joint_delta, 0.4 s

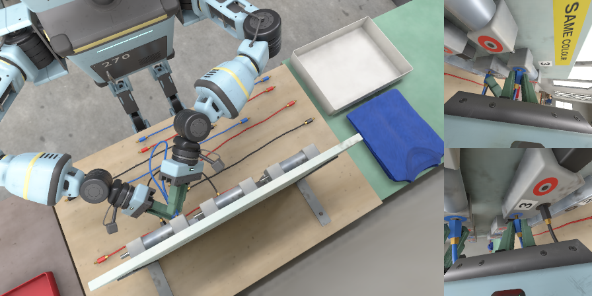R joints 130 40 -120 101 -136 13 -52, 638 -100 1067, 66 60 -44, -2 -58 -81, 15. L joints 127 17 -99 87 -120 35 -62, 643 -74 1170, 68 -59 -44, 3 -58 82, 15. Torso joints 448. Base. Camera 744 -18 1853, -26 17 -95, 47 88 3

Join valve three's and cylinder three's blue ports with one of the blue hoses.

R497481490461512473494485 L488475497439501483482485 B500500500
